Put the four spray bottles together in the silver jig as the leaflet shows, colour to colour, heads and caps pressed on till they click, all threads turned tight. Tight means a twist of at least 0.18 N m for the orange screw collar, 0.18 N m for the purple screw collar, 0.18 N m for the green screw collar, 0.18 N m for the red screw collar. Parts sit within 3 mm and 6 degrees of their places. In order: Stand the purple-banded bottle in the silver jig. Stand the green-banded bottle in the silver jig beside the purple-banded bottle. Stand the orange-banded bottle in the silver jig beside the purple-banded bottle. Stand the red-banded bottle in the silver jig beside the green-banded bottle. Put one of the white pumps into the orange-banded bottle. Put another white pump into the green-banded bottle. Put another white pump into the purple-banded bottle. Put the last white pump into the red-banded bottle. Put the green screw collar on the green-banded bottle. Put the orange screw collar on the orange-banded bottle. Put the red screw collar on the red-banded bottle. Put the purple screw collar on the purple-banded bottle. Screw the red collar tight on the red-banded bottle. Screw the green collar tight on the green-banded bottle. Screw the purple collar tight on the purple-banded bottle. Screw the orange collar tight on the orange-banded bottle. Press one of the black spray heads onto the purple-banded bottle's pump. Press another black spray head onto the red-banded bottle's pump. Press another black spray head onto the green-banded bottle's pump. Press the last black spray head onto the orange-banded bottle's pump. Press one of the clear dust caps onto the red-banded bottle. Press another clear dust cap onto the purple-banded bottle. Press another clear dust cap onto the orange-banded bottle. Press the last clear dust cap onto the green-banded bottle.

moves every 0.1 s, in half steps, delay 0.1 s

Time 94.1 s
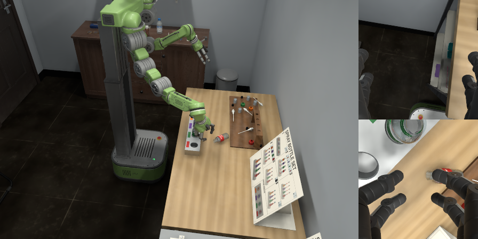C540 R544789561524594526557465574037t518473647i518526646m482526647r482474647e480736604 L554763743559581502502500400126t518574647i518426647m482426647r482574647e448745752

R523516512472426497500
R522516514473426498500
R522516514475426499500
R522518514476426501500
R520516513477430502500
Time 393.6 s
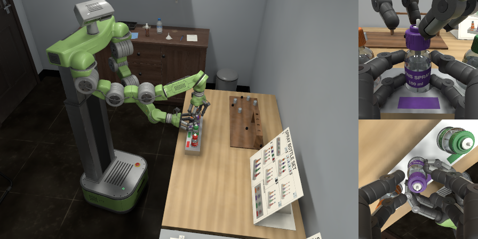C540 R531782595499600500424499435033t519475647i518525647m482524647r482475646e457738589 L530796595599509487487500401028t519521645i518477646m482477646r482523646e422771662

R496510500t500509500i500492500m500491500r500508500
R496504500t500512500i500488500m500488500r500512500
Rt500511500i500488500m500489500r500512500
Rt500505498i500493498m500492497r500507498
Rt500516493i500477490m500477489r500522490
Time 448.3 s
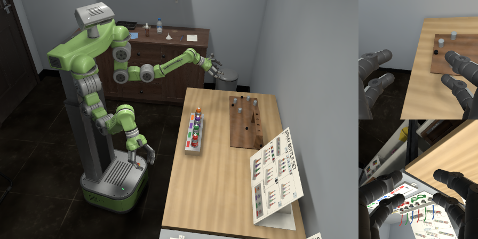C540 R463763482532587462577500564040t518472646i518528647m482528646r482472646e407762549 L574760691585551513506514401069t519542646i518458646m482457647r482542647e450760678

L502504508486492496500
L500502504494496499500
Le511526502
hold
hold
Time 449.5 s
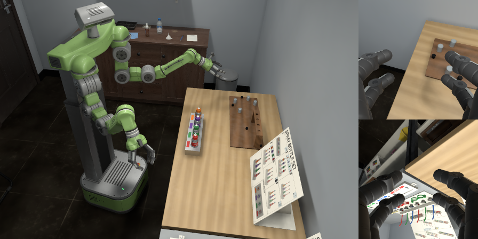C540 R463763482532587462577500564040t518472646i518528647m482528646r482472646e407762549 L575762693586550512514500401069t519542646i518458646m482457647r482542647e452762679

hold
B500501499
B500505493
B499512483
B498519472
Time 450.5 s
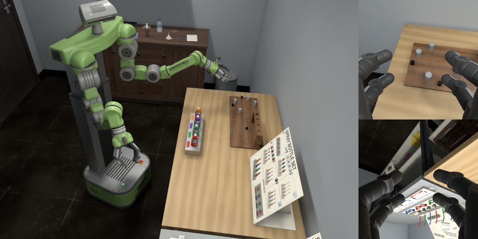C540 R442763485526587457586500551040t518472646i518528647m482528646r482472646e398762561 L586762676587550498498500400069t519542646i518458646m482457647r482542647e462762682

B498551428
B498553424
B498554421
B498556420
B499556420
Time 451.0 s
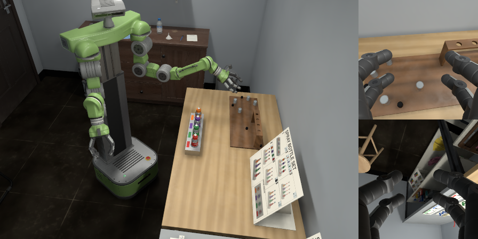C540 R405763501511587451598499522040t518472646i518528647m482528646r482472646e385762590 L600762639582550472467500405069t519542646i518458646m482457647r482542647e486762682

B499555421
B498552425
B498549429
B498545435
B498541441
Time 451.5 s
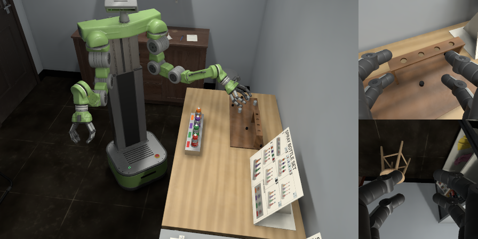C540 R377763526497587450600500493040t518472646i518528647m482528646r482472646e382762615 L603762603570550450442499419069t519542646i518458646m482457647r482542647e505762676

B498536448
B498530456
B498524466
B499517476
B499510485
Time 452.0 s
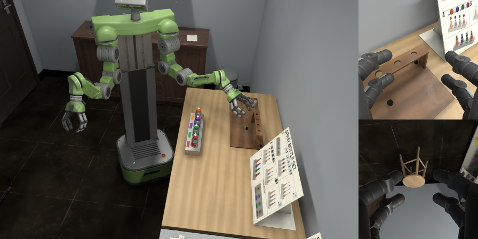C540 R364763544489587451597500477040t518472646i518528647m482528646r482472646e384762630 L600762581561550438429499429069t519542646i518458646m482457647r482542647e514762671

L496496500
hold
hold
hold
hold
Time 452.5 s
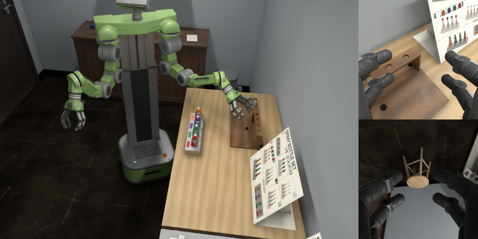C540 R361764545488587452597500475040t518472646i518528647m482528646r482472646e384762631 L599762579560550437428500431069t519542646i518458646m482457647r482542647e515762671

L501510503498500499500e494498506
L498522503497500498500
L494542506493500493500
L491562506490500489500
L491576506488502488500
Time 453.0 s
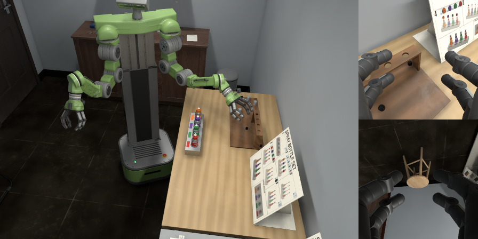C540 R362763546488587452597500475040t518472646i518528647m482528646r482472646e384761631 L598769579561546436428499431069t519542646i518458646m482457647r482542647e511767675

L494584506487502487500
L499582502488500488500
L504572498489500491500
L509560494491500492500
L515552491494500494500
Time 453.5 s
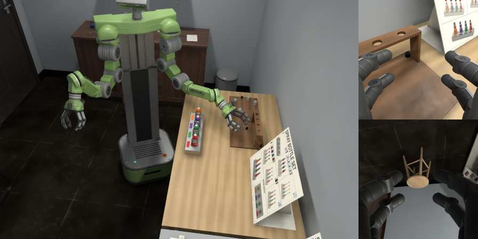C540 R362763546488587452597500475040t518472646i518528647m482528646r482472646e384761631 L598789579565533431427499431069t519542646i518458646m482457647r482542647e507778679

L522540483496500495500
L529532480
L531528480
L530524478
L524518484
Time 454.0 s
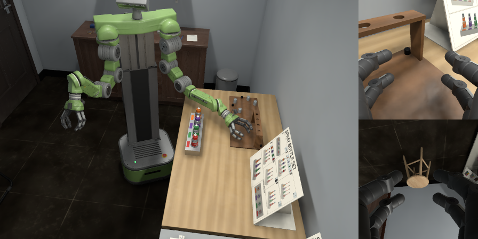C540 R362763545488587451597500475040t518472646i518528647m482528646r482472646e384761631 L605800573566530431427500431069t519542646i518458646m482457647r482542647e513778673

L516512489
L508506495
hold
hold
hold
L505500496e508482491
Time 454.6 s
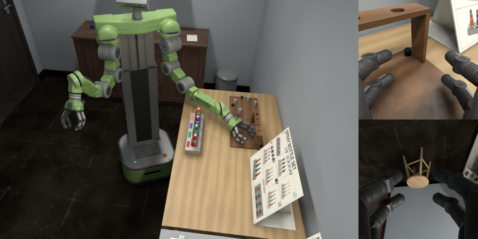C540 R362763546488587451597500475040t518472646i518528647m482528646r482472646e384761631 L608802571566530431427500431069t519542646i518458646m482457647r482542647e515778671

L514502490e516478482
L523504481497496501500
L528506477
L530502471497496501500
L531502472497494501500
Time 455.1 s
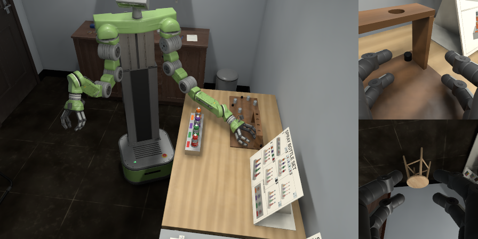C540 R362763546488587452597500475040t518472646i518528647m482528646r482472646e384761631 L614803566567529432429499430069t519542646i518458646m482457647r482542647e521773664

L529500476497494501500
L527498479496494500500t500497500i500503500m500503500r500497500
L528500482496494500500t500495500i500507500m500507500r500493500
L529498483494496501500t500498500i500502500m500502500r500498500
L526498488494496501500t500499500i500502500m500502500r500498500
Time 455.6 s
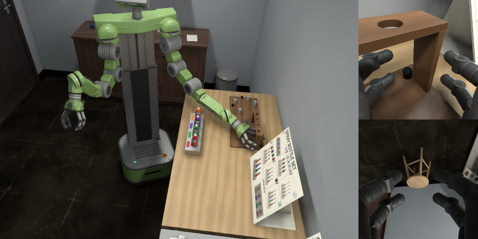C540 R362763546488587451597500475040t518472646i518528647m482528646r482472646e384761631 L622804559570527434433496426062t519539646i518461647m482461647r482539647e529771656

L518498490496496500500t500493499i500509499m500509499r500491499
L510498492497498501500t500498500i500502500m500502500r500498500
L503496495t500495500i500505500m500505500r500495500
L501496498499500502500t500499500
L502496497496500502500t500493499i500510498m500510498r500490498
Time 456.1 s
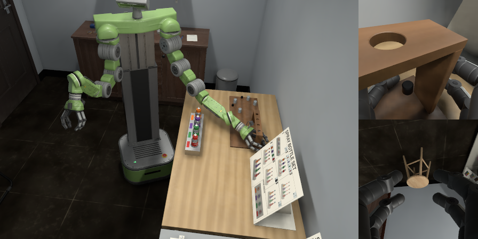C540 R362763546488587451597500475040t518472646i518528647m482528646r482472646e384761631 L626804556572525435434493425052t519534646i518466646m482466646r482534647e531770653

L502498497t500496500i500504500m500504500r500496500
L502498497499502502500t500496501i500504501m500504501r500496501
L502496497t500497501i500503501m500503501r500497501
L503496499499500502500t500496500i500504500m500504500r500495500
L502498501t500495500i500505500m500505500r500494500
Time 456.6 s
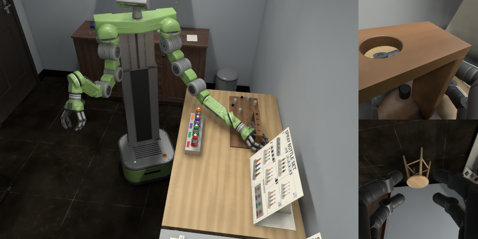C540 R362763546488587452597500475040t518472646i518528647m482528646r482472646e384761631 L627804554571525434434491426040t519529647i518473647m482473647r482527647e533768651

L502498501499500502500t500495500i500505500m500505500r500494500
L503496499t500495500i500504500m500505500
Lt500495500i500504500m500505500r500496500
Lt500497499i500505499m500505499r500494498
Lt500491497i500513496m500513496r500486495
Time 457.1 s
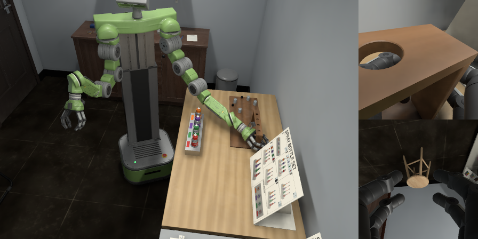C540 R362763546488587452597500475040t518472646i518528647m482528646r482472646e384761631 L628804553570525434434490426025t519520647i518480646m482480646r482519647e534767650

Lt500498499i500503499m500503499r500497499
Lt500493498i500508497m500509497r500492497
L501496503t500503502i500494502m500494502r500508503
hold
L498496503m500493503
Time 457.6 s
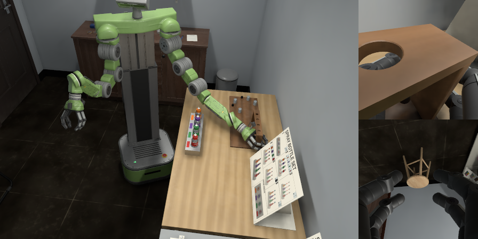C540 R362763546488587451597500475040t518472646i518528647m482528646r482472646e384761631 L628804553570525434434490426014t519516645i518486645m482486645r482513645e534767650

Li500497501r500503501
hold
hold
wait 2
L498494503
hold
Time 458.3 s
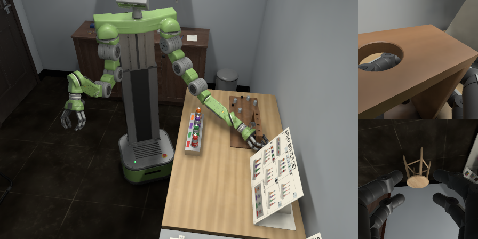C540 R362763546488587452597500475040t518472646i518528647m482528646r482472646e384761631 L628804553570525434434490426021t519518647i518482646m482481647r482518647e534767650

L497496505
hold
hold
L497496505t500501500
L495496509497502501500t500502500i500499501m500499500r500501500
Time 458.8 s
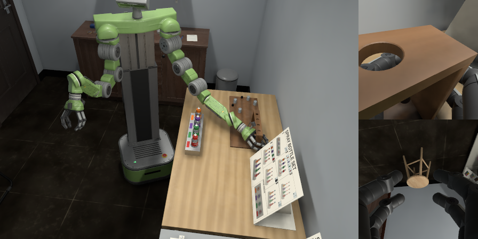C540 R362763546488587452597500475040t518472646i518528647m482528646r482472646e384761631 L628804553570525434434490426021t519518647i518482646m482481647r482518647e534767650

L493496512
L491496515499500502500t500502500i500498500m500498500r500502500
L488496516498502503500r500502500
L486496515498502503500t500502500i500498500m500498500r500503500
L486494515496502502500r500502500
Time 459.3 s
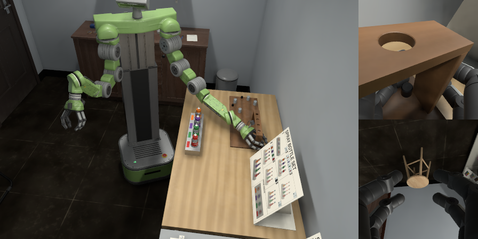C540 R362763546488587452597500475040t518472646i518528647m482528646r482472646e384761631 L625804556569526432433487427026t519521647i518479647m482479647r482521647e532766654

L487496513496502502500t500502500i500498500m500498500r500502500
L485496512495502504500
L484494511495502504500i500498500m500498500r500501500
L483494508497502505500r500501500
L481496507495502504500
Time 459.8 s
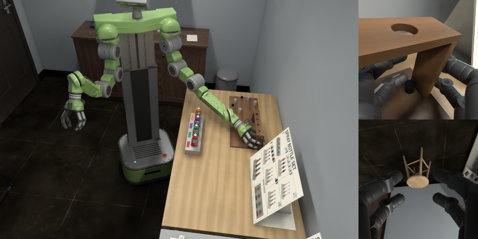C540 R362763546488587452597500475040t518472646i518528647m482528646r482472646e384761631 L622803559567526430432482428030t519523647i518477647m482477647r482523647e530763656

L480496506496502502500
L478498505496500502500
L476496504
L475498506497500501500t500501500
L478496505
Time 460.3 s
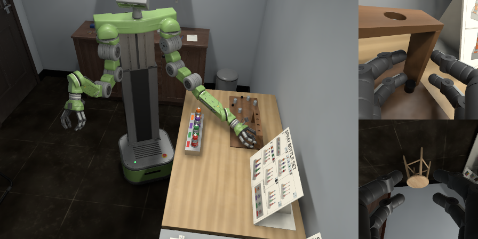C540 R362763546488587452597500475040t518472646i518528647m482528646r482472646e384761631 L615803560566525429433478430031t519523647i518477647m482477647r482523647e525764660

L480498506497500501500
L485496505
L491496504498500499500
hold
hold
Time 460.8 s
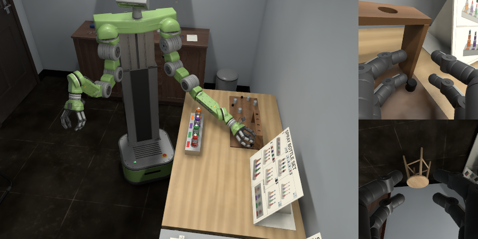C540 R362763546488587452597500475040t518472646i518528647m482528646r482472646e384761631 L612803560566524429433477430031t519524647i518477647m482477647r482523647e522768662

hold
L499498502
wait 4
L501500503
L502500501
hold
